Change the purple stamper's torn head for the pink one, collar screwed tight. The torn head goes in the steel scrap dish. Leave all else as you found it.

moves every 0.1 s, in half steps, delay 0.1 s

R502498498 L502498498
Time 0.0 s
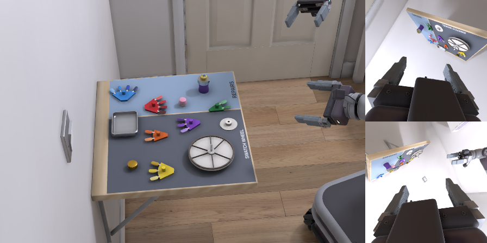C544 R585767630451518415577464448094e622690667 L571763535425537555460541418094e631675509

B502498500
B508493502
B517485503
B526478505
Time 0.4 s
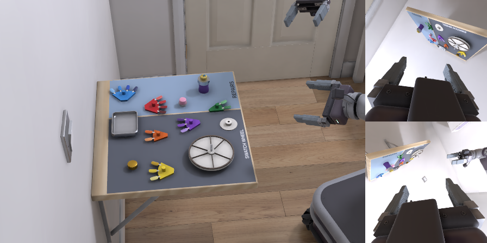C544 R583767630451518415577464448094e620690667 L570762535425537555460540418094e630675510

B533472506
B539467507
B544462508
B547459509
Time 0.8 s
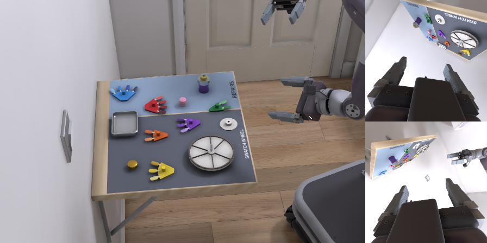C544 R563767635453518414578464449094e601690672 L551763539424537553462540417094e614675515

B550458509
B551457510
B550458510
B547459509
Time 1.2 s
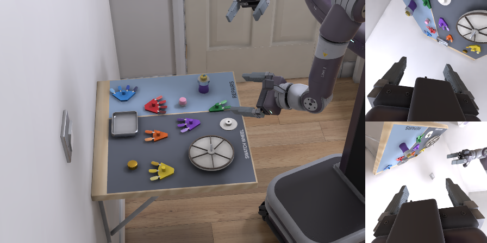C544 R534767641455518413580464452094e572689679 L525763545422537551464540416094e589675522

B543463508
B538467507
B531473505
B524479504
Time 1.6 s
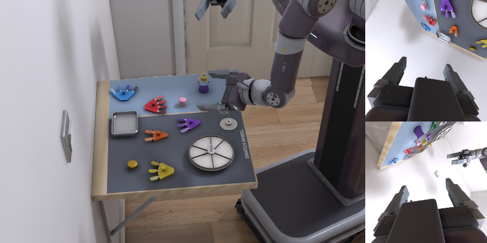C544 R510767645457518412581464453094e546689684 L503763549421537549466540415094e568675528

B516487503
B507494502
hold
hold
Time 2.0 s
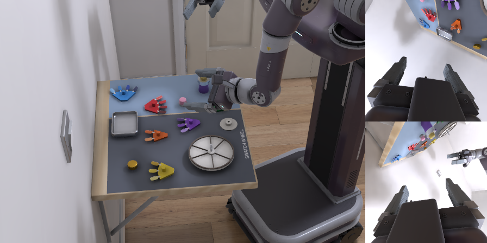C544 R502767646458519411581464454094e536689686 L496763550421537549467541415094e559675530

hold
hold
R493502494496506489466 L500502500510498494476
R488502489493514476500 L508504502517494487500
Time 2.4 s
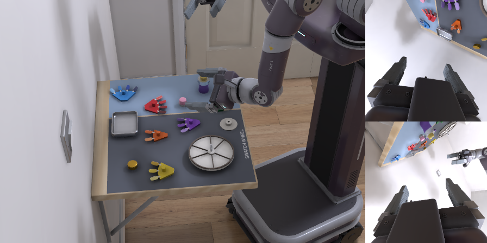C544 R503767646458519411581463454094e536690686 L497763550421537549467541415094e559675530

R487504485491522465500 L512506501524492483500
R486506480489528457500 L514506501531492480500
R484506478489530450500 L516508503533492479500
R486508478489530448500 L516508503536490475500
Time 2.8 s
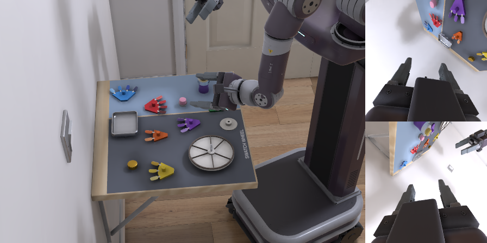C544 R499769643449526418558439445060e535687684 L499764551423538552479561424070e558676528

R489510477489528448500 L516508503537488473500
R491510475489528450500 L516508503537490473500
R493510476489530450500 L516506503537490473500
R495512476491530449500 L518506504537490473500
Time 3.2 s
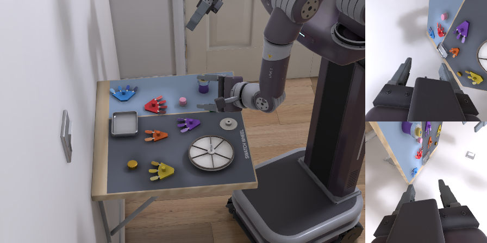C544 R496771638445540427517419443060e532680679 L502766551426538556499582443070e557677526

R497512477493530449500 L517506506537490473500
R497512475495532450500 L517508506537490471500
R499512475497534450500 L516506503535490471500
R502510474497534450500 L518506504535488471500
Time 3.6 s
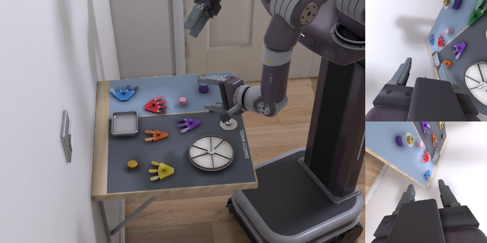C544 R495774632448558437471419449060e528673670 L506768553430537561522592469070e556679523

R506510475498536452500 L518504504535488471500
R506510475500540455500 L517504506535490471500
R508508475501542457500 L515504505535490473500
R508506475503544460500 L516506503537490473500
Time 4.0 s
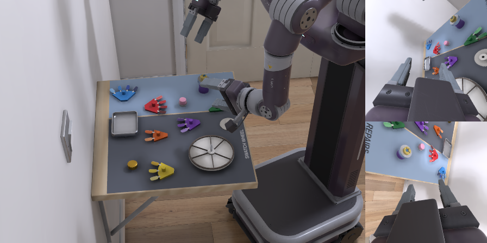C544 R496777627456575451432436464060e523666658 L509770554432536564544590496070e555680520

R508504475502546464500 L518506504537490471500
R510502474502548466500 L516506503537490471500
R510502474501550467500 L515504505535490473500
R510504472501550467500 L515506505535490473500
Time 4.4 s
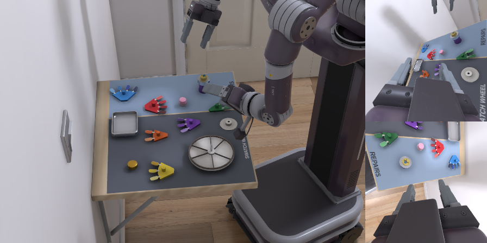C544 R498778621464587467409459492060e522660643 L512771554434531568561576524070e555684517

R511506470501552469500 L513508505537490471500
R511508470502552472500 L514508503537490471500
R513510470502552472500 L514508503537492473500
R515510471502554472500 L514508503537492473500
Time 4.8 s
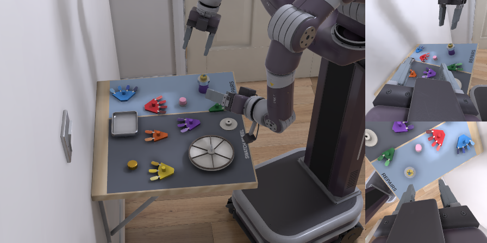C544 R500780614474595481406480529060e522657630 L514773555435526571572551547070e554689514

R515514469504554472500e481504449 L513510505537492473500
R517516469506552473500 L511508505536490475500
R519518471508550475500 L511510505534492477500
R520518474509548477500e501520467 L512508503530494478500e499518494
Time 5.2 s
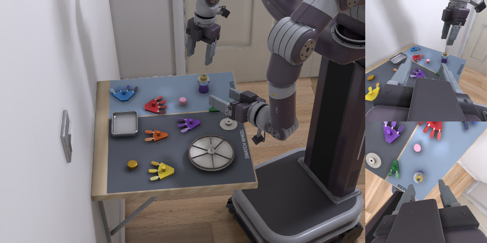C544 R503784608489599493423496564060e519657619 L517775556435519573576521562070e554695512

R519514480508540481500 L512504503524494483500
R516508485507528487500 L509502504519496488500
R510504492504514493500 L503502503512498494500
R503502497500504498500
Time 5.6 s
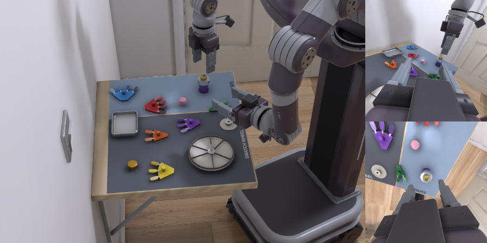C544 R506786603500600500443500582060e519661613 L519777556434514574575501566070e555700510

L502498502500500500500
R502498502
R502502502
R499520504
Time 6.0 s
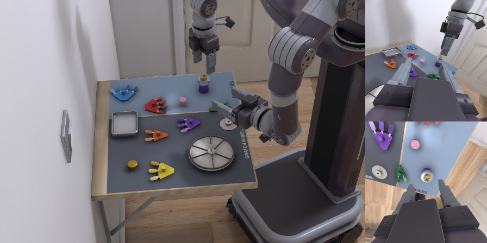C544 R506787603500600500443500582060e519661612 L518777556434514574575500566070e555700510

R499540506500502500500
R499554506 L500500500
R499556504
R502546502
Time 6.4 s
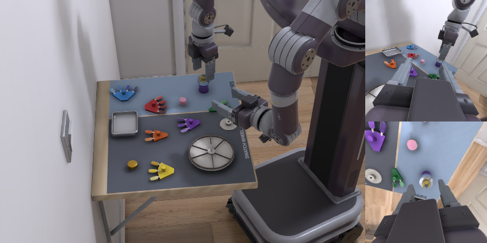C544 R506796604501600501444500583060e516669611 L518777556434514574575500566070e555700510

R503530503
R503514503
hold
hold
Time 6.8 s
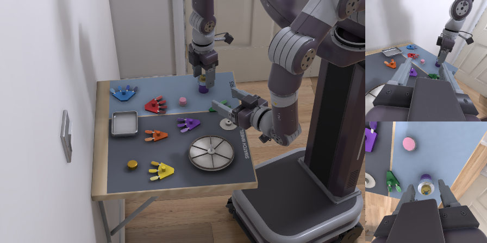C544 R506802604500600500444500583060e513676609 L518777556434514574575500566070e555700510

hold
R502498500500502500500
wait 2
R500498500
hold
R502498500
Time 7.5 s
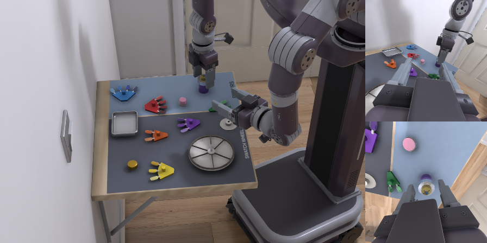C544 R506802604500600500445500583060e513675609 L518777556434514574575500566070e555700510

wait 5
R502498502
hold
hold
R502498500
hold
R502498500500500500460
R502498502500500500460
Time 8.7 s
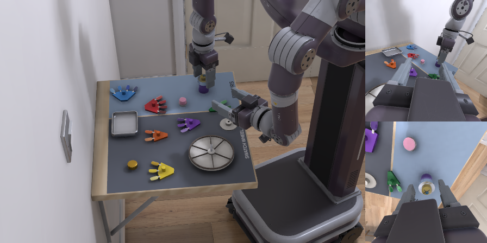C544 R506802604500600500445500583060e513675609 L518777556434514574575500566070e555700510

R502498502500500500460
R502500502500500500490
R500490500500504500490e507494504
R500472500500510500490e518478510
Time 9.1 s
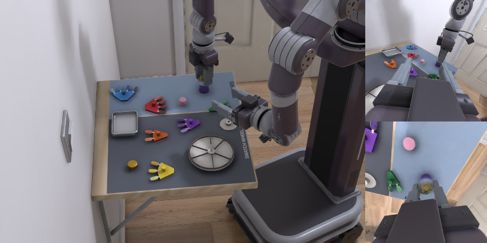C544 R506802604501600501445500583036e513675609 L518777556434514574575500566070e555700510

R503454497500528500500e526462512
R504442491500552500500e530452511
R504438482500570500500
R504442474502580500500
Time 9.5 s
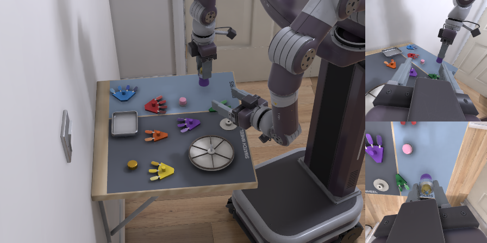C544 R506791602500600500471500596036e519668612 L518777556434514574575500566070e555700510

R505450466502584498500
R507456461500586498500
R506462456498586500500
R506468456500586502500
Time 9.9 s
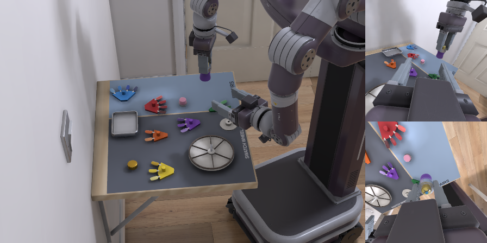C544 R507781594501600501533499594036e525659610 L518777556434514574575500566070e555700510

R506472454500586500500
R507474450500586500500
R507478448500584500500
R508480444500584502500
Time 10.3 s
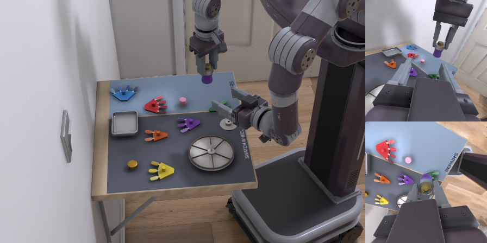C544 R509775584501600501583499555036e529656607 L518777556434514574575500566070e555700510

R509482441498584502500
R510486439498582500500
R507488440500572500500
R507492448500554500500
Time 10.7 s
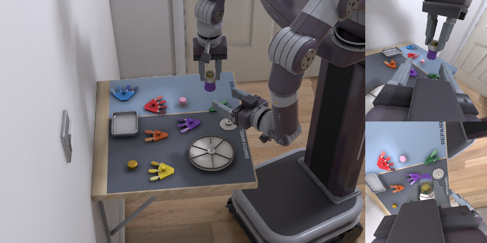C544 R510772571501600501600499497036e532656601 L518777556434514574575500566070e555700510

R505496466498534502500
R503498486498516502500
hold
hold
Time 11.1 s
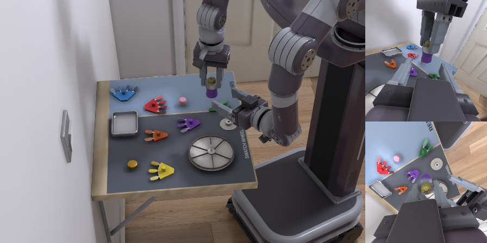C544 R511772564500600501597500475036e533657597 L518777556434514574575500566070e555700510

hold
hold
L490502518
L478504534
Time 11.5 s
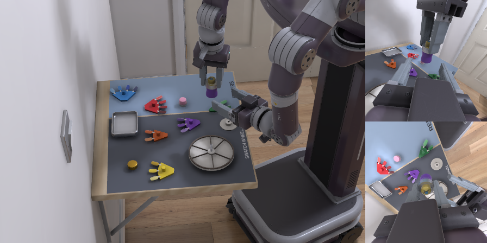C544 R511772564500600501597500475036e533657597 L518777556434514574575500567070e555700510

L467506546
L460508550
L466506544
L477504532
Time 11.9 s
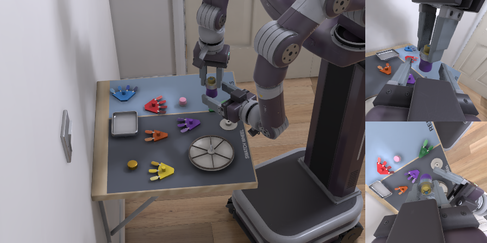C544 R511772564500600501597500475036e533657597 L511779566434514574575500566070e548702519

L488502518
hold
hold
hold
hold
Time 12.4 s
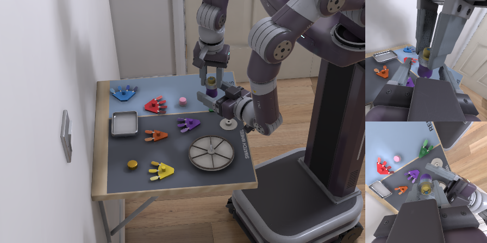C544 R511772564500600501597500475036e533657597 L508779569434514574575500566070e545703523

L502498502
hold
L502496502
hold
L502498502
hold
L502500502500500500460
